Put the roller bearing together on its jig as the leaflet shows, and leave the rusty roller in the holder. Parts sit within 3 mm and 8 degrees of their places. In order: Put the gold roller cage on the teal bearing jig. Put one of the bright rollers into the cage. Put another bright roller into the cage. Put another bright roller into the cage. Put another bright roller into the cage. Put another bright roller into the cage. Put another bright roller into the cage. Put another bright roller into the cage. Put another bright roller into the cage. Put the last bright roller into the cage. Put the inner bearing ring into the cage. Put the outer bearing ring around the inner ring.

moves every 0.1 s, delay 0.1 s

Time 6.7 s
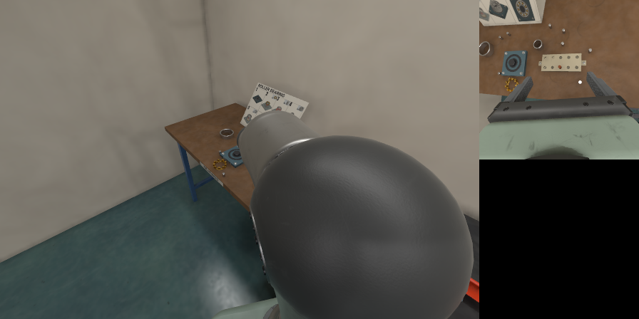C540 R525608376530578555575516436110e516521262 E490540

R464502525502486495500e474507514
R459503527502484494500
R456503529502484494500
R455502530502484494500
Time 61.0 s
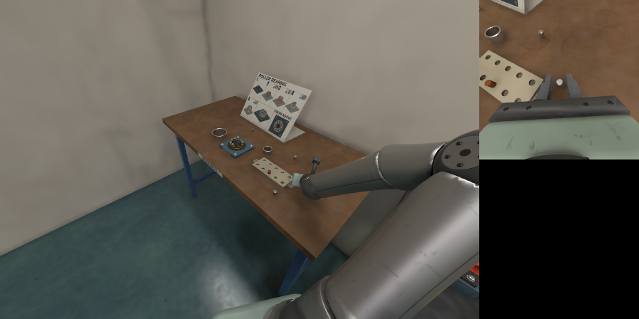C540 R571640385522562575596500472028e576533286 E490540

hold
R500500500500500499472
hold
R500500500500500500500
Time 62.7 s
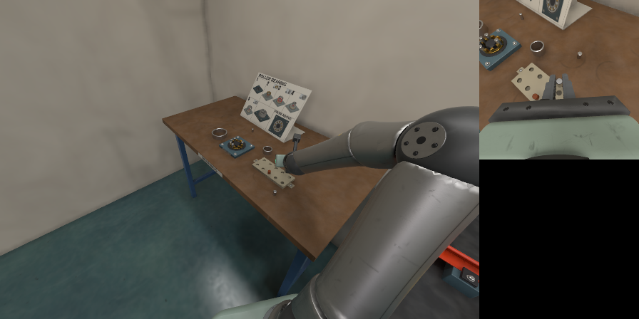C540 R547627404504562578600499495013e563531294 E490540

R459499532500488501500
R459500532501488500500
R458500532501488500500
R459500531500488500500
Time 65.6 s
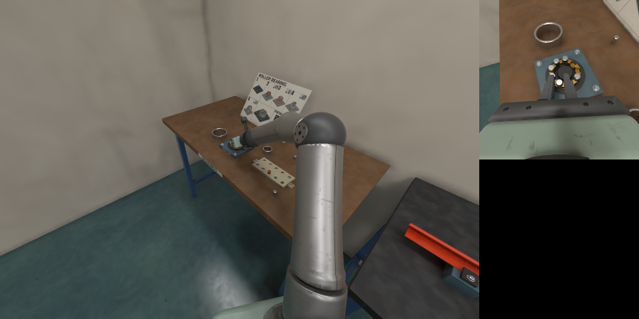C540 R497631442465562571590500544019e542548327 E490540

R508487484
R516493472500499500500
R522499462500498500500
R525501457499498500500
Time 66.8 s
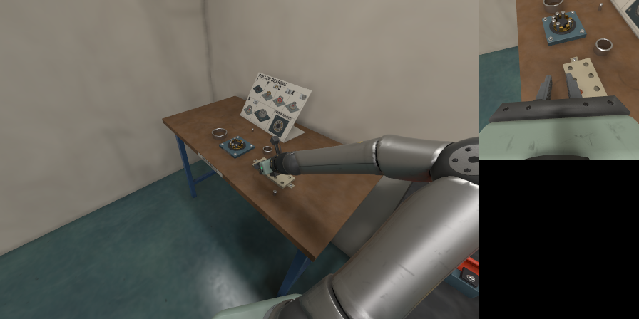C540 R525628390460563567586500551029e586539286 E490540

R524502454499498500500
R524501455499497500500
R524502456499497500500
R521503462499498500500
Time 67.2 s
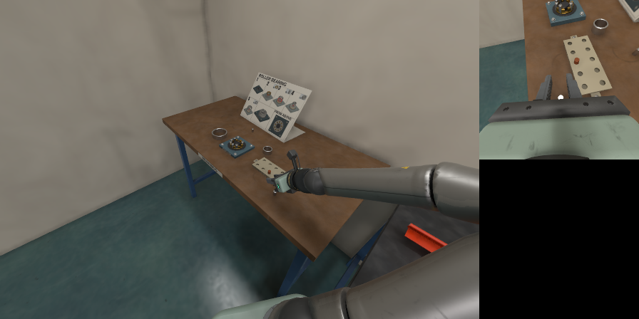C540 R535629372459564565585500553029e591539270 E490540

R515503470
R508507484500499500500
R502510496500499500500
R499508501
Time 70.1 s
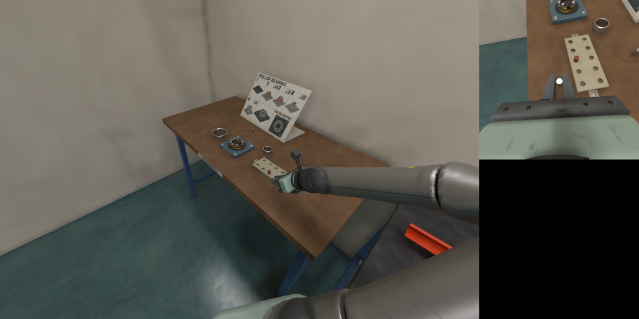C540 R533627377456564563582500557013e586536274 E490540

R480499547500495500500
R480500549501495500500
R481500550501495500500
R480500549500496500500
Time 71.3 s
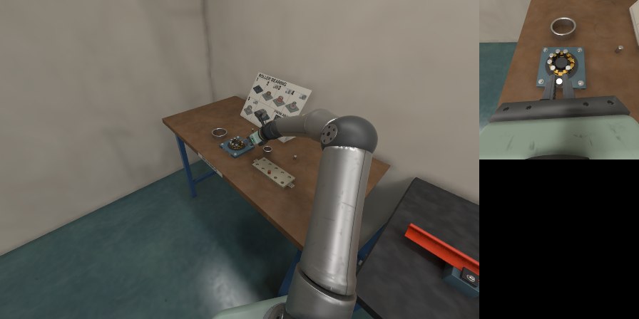C540 R507626439443565551567500574013e555551328 E490540

R484504540501497500500e472535531
R489507527500498500500e481528522
R493510514
R498509506
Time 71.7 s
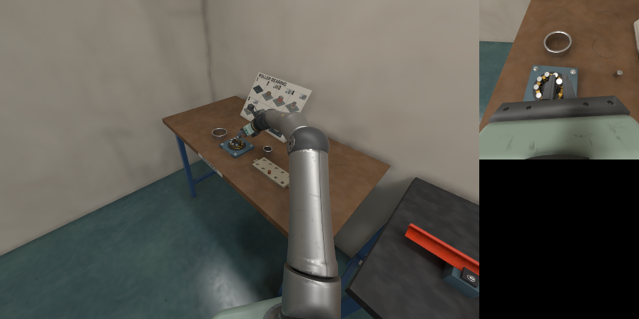C540 R500627456441565548563500578013e543565341 E490540

R498505503
R499503501
hold
hold
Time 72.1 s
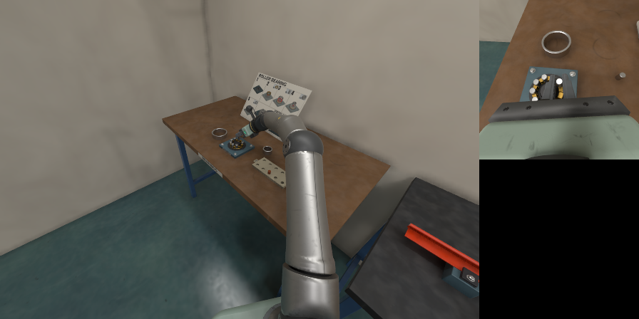C540 R499630458441565548563500578013e543568343 E490540

hold
R500504500
R500508499
R500510499
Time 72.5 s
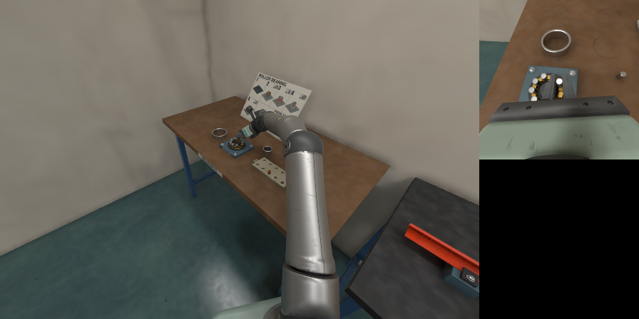C540 R499632457441565548563500578013e543569343 E490540

R500508500501500500510
R500505500500500500505
R500500500
R500492500
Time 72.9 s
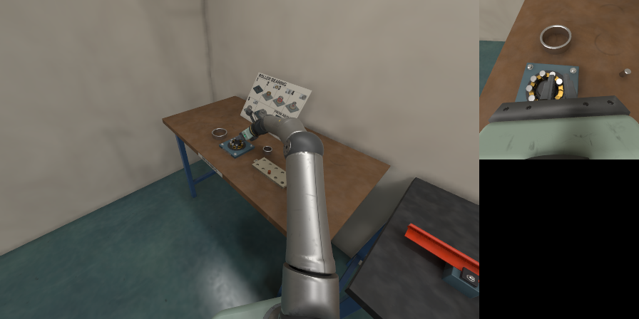C540 R499634457441564548563500578018e543569343 E490540

R501485499500500500511
R507484496501502500500
R515487492501505500500
R527493485500510501500
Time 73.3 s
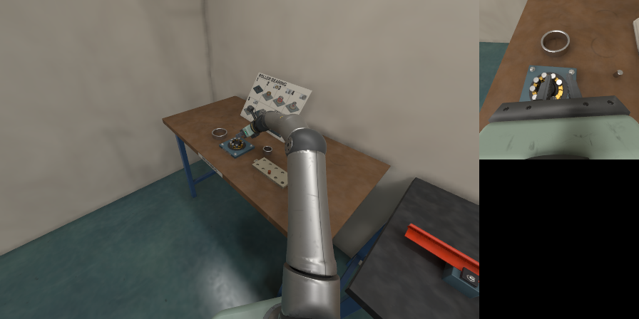C540 R502628456442564551566499575029e544564339 E490540

R538498478501514501500
R544501475501515500500
R545502474501515500500
R545502475501515501500
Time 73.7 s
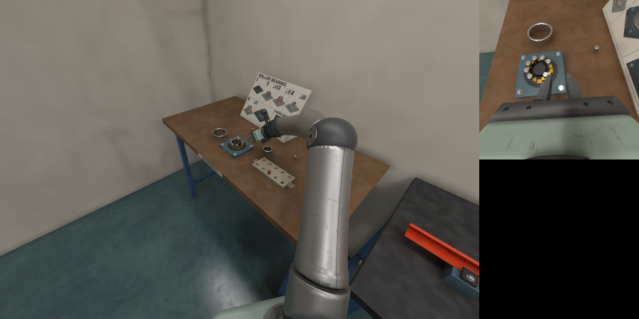C540 R521628445455562564581499558029e554550327 E490540

R546501474501516501500e528483472
R545501474500516500500e530486471
R546501474500515500500e533491471
R546503474501515501500e542498470
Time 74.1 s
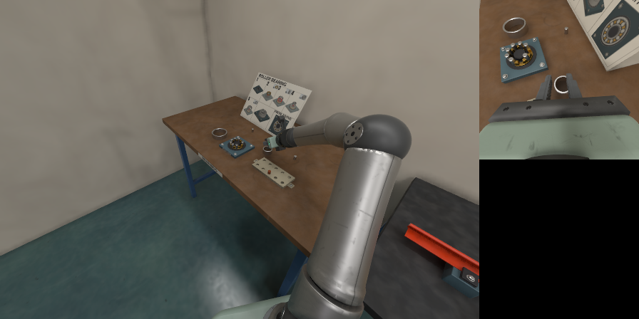C540 R542628434471561574593499537029e568544314 E490540

R546503473501516501500e553508468
R546502473501515500500e555514466
R545501474501515500500
R538501478501513501500
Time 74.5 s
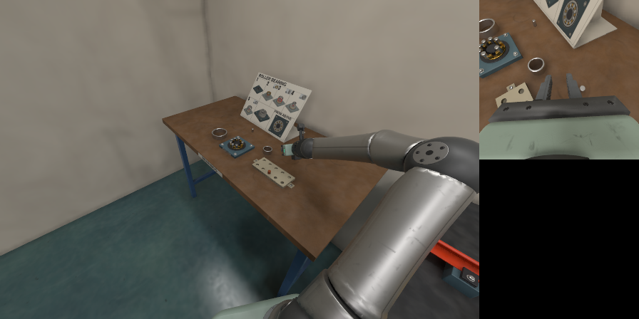C540 R562629421490560580599499513029e590549299 E490540

R531503484501510501500
R519507493501507500500
R508509500
R502508503500501500500
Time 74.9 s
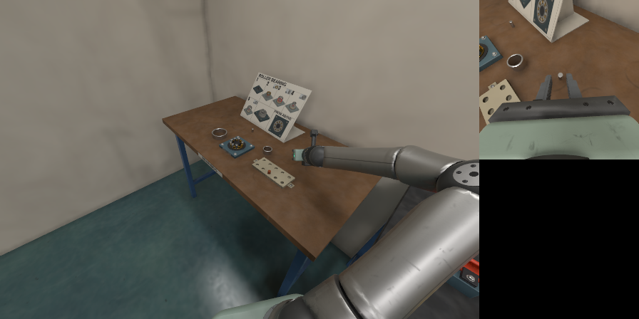C540 R571632417498559581600500503029e598553295 E490540

R501504502
hold
hold
R500503506498500500500
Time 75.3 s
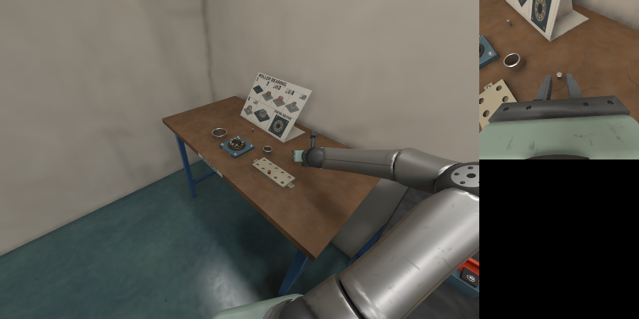C540 R571633418498559581600500502029e599554296 E490540

R500506513496500500500
R498509518496500500500
R500510519496500500500
R500512512497500500500
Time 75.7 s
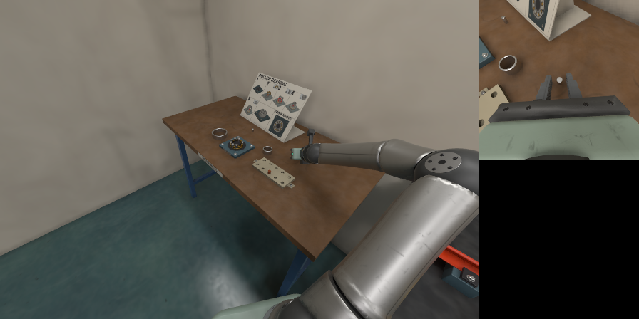C540 R571636424498563578600500502029e593552302 E490540

R499511504
R501507500
hold
hold
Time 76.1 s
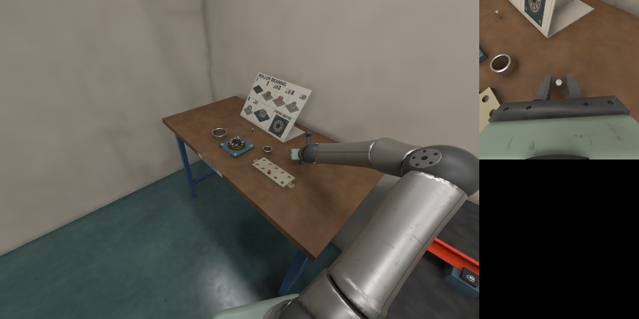C540 R571640426498564577600500502029e591554306 E490540

R500500500500500500472
hold
hold
hold
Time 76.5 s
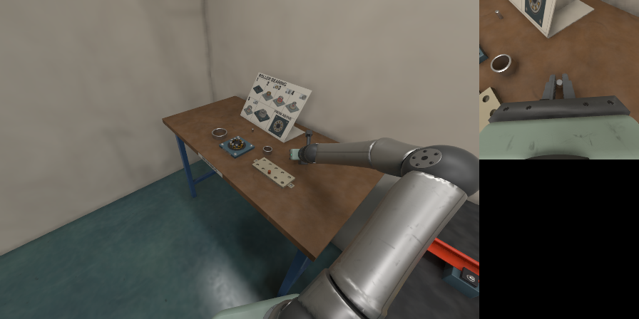C540 R571639426498564577600500502013e591554306 E490540

R500499500
R500493500
R500485500e484484497
R497476500499501500500e472475497
R492470502499502500500e464472497
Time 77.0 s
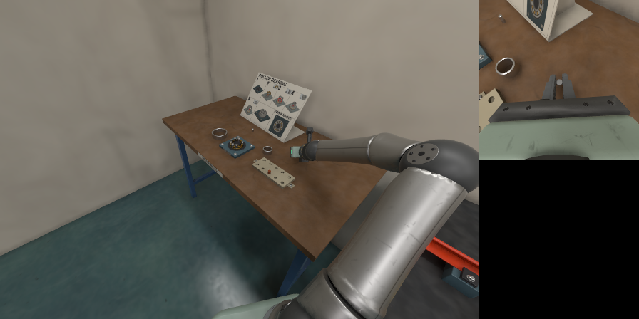C540 R571633426499564576600500502013e584548305 E490540

R481477505500506500500e467480503
R470488509500510500500
R462495512500512499500
R457498512500514499500
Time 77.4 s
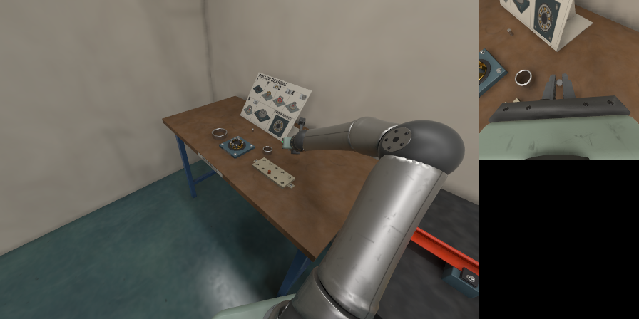C540 R559626430509565576599500489013e572543309 E490540

R454500512500515500500
R454501511500514500500e475510527
R455500511500514500500e474513528
R455500511500514500500e470515529
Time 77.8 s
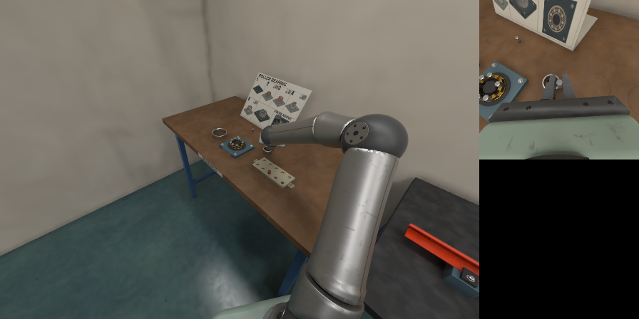C540 R541626434523565573595500469013e563545318 E490540

R454500511500514500500e466517529
R455500511501515500500e463520529
R455500512501515499500e460524528
R455500511500514499500
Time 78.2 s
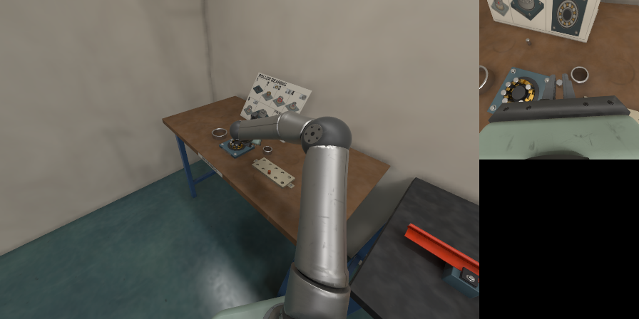C540 R518626440541564565584500446013e544556334 E490540

R460501509500512500500
R469502508500509500500
R483506507500506500500
R493509505
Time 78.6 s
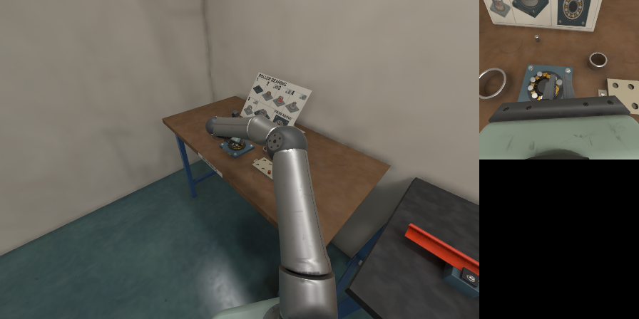C540 R504628443550565557575500434013e529566341 E490540

R499506503
R500503501
R501502501
hold
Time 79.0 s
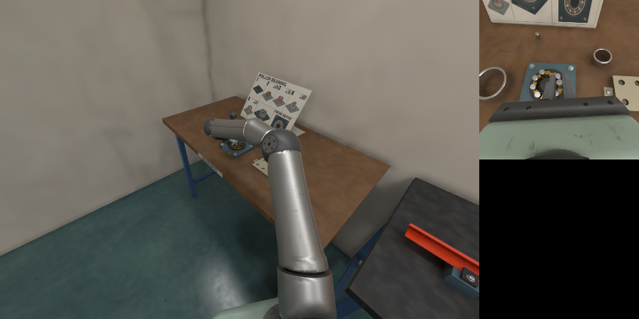C540 R504630444550565557575500434013e528567342 E490540

hold
hold
R500504500
R500508500
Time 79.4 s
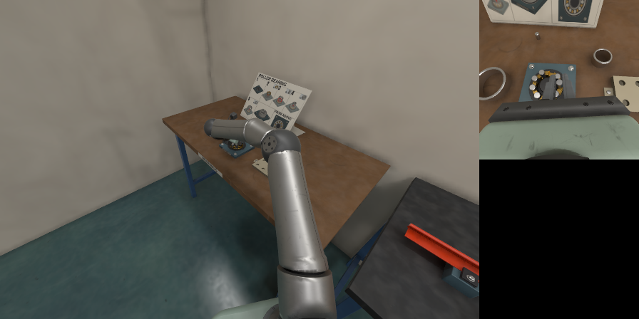C540 R504631444550565557575500434013e528567342 E490540

R500510500501500499500
R500509500501500499510
R500505500500500500505
R500502500
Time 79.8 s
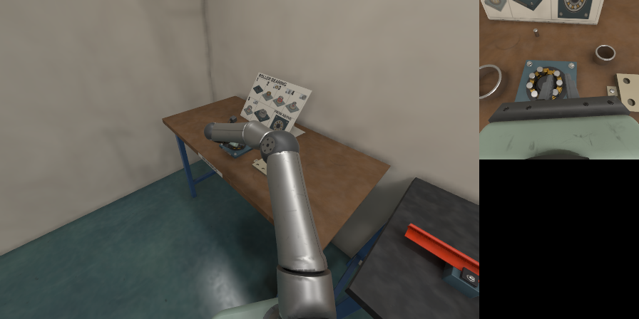C540 R504634444551564558575500434023e528568343 E490540

hold
R500499500
R500491500
R501484502500500500511e504497498
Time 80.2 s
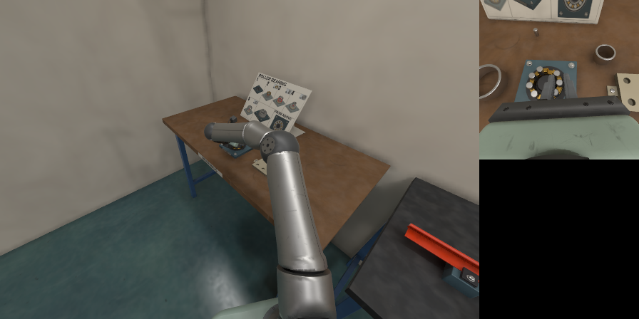C540 R504634444551564558575500434018e528569343 E490540

R504484508501496500500
R509488517501492499500
R512493526502487499500
R515499533503483499500
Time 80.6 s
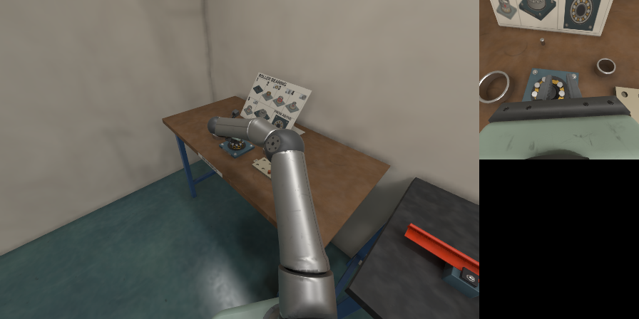C540 R506627450546563563581500441029e530567342 E490540

R517502535503482499500
R516502535503482499500
R517502535503481499500e524515506
R517503534503481499500
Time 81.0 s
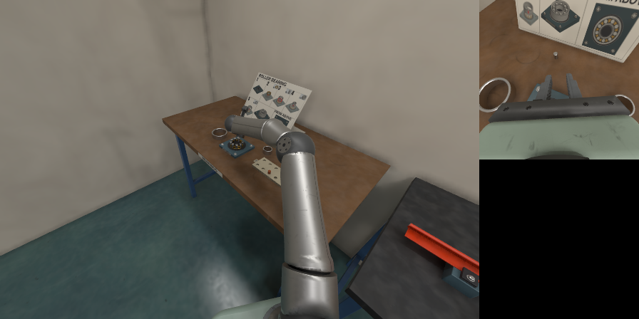C540 R515628467525559577595500468029e541572345 E490540

R516503534503482499500
R513503532503483499500
R510507525502488500500
R506510516501494500500
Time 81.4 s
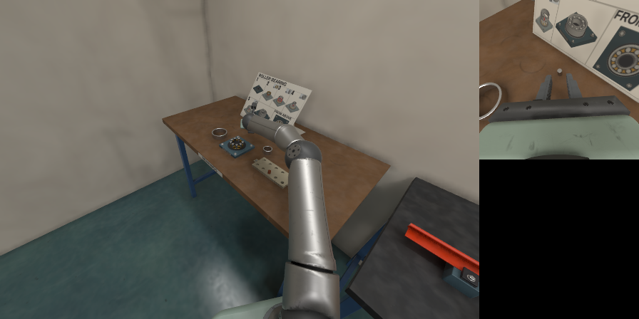C540 R521630481508556582600500491029e547582348 E490540

R501508508
R500504503
R500501501
hold
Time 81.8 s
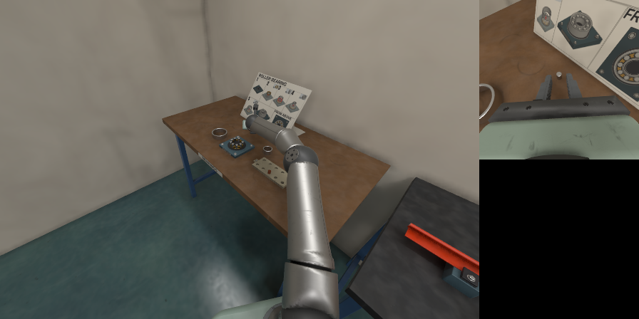C540 R521632483506556583600500493029e547585350 E490540

hold
R500502506
R501505514
R500509519500500501500
R500512520
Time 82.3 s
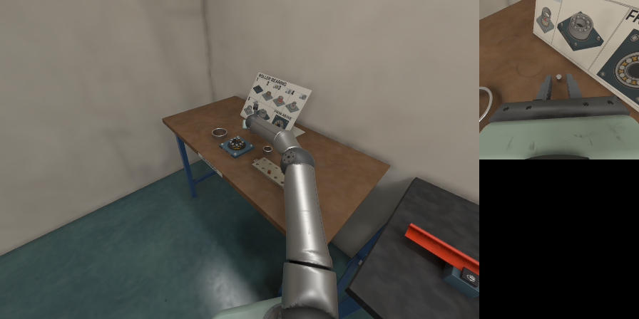C540 R521633486506556583600500493029e544590351 E490540

R501514513
R501514505
R501506501
hold
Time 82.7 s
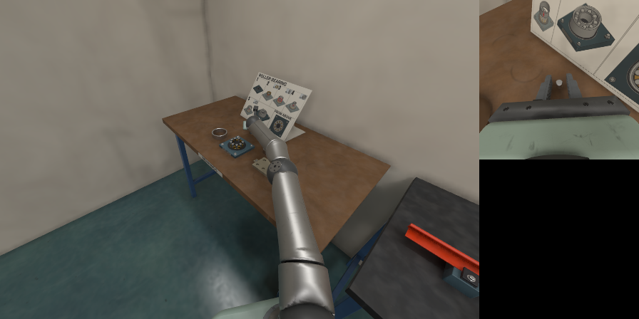C540 R522639492506556583600500493029e536603354 E490540

hold
R500500500500500500472
hold
hold
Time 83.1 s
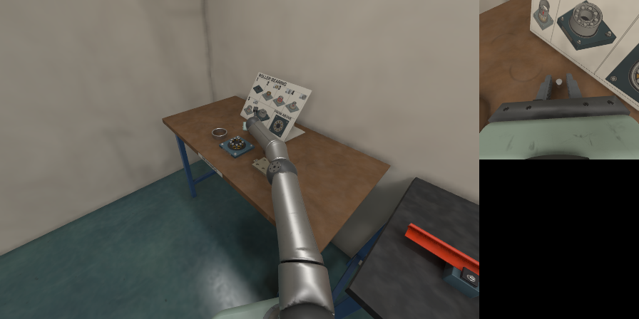C540 R522639492506556583600500493014e536603354 E490540

hold
R500498500
R500492500
R500484499
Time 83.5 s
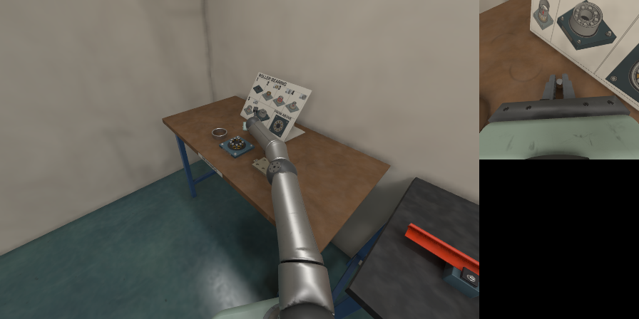C540 R522639492506556583600500493013e536602354 E490540

R498475496500499500500
R496470492500498500500
R492477483500496500500e528465489
R489490473500494500500
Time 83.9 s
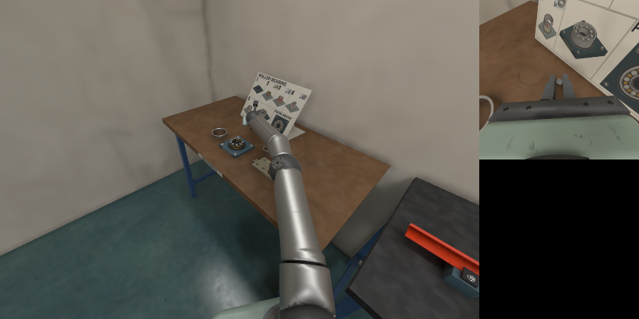C540 R520627489504556583600500495013e543591352 E490540

R485496464500492500500
R481499457500490500500
R480501453499489500500e525460476
R480502452499489500500e521466476
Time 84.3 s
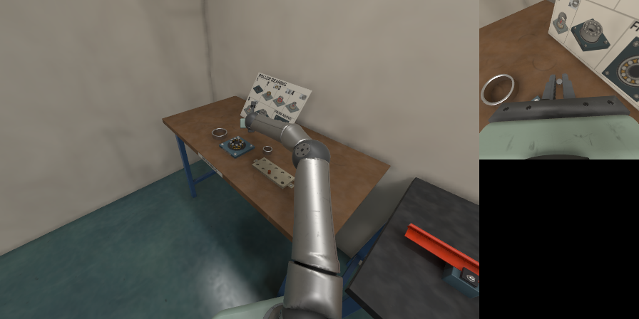C540 R513626472493555583600500508013e555571342 E490540

R481502457499491500500e515473479
R483502465499492501500
R488506479499494501500
R493509492
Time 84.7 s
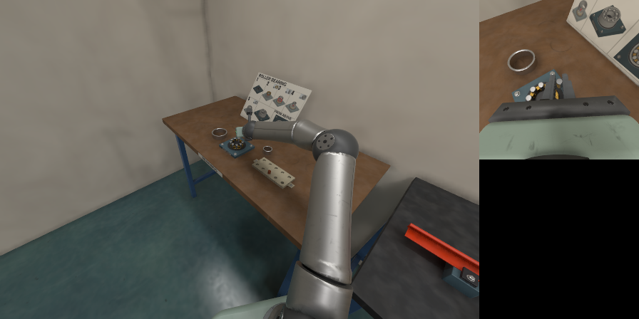C540 R506627455483555581598500521012e560562335 E490540

R496509500500499500500
R498505502
R499502501
hold
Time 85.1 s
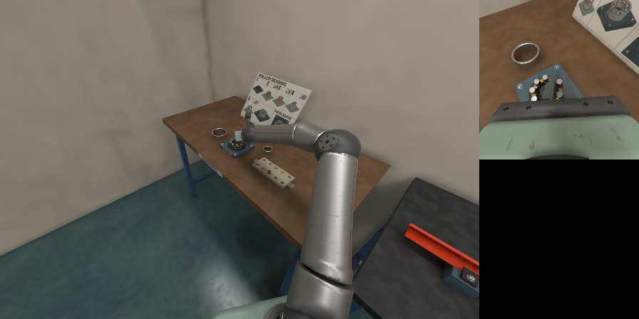C540 R504630454481556581597500523012e560564336 E490540

hold
R500504501
R500509501
R500510501
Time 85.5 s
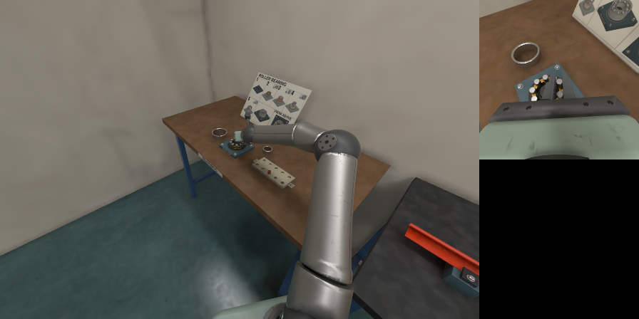C540 R504631455481556581597500523012e560565337 E490540

R500509500500500500510
R500506500500500500505
hold
hold
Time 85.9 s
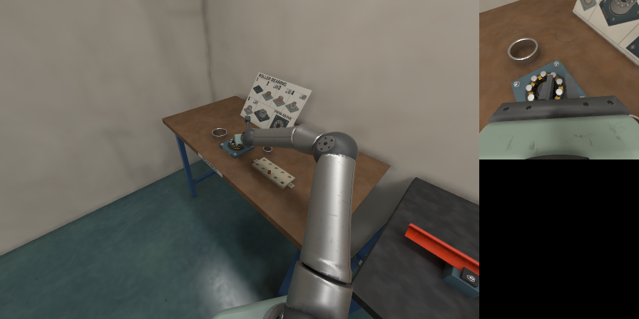C540 R504634455481556581597500523018e561566337 E490540

R500498500
R500493500
R501487499500500500540
R504485496499501500540
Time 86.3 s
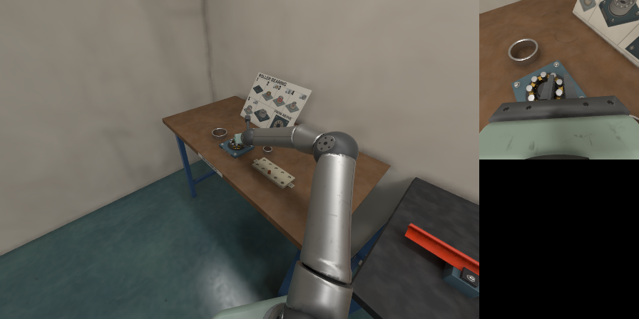C540 R504633455481556581597500523017e560565337 E490540

R510485492499503500536
R521491484499507500500e510485486
R530497476499510500500e516485482
R536501472499512500500e516483479
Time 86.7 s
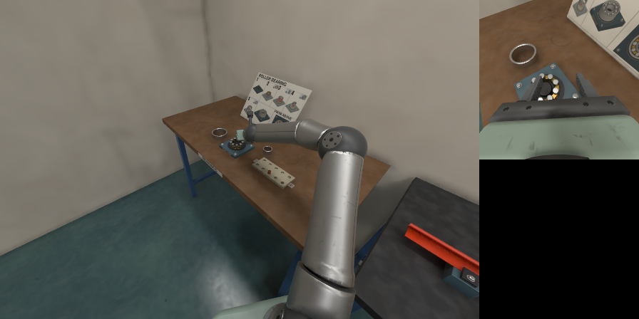C540 R511627449487557581599500515068e564557330 E490540

R537501470499512499500e514482478
R538501470499512499500e512483477
R537501471499512500500e509484478
R531502476498511500500e507487482
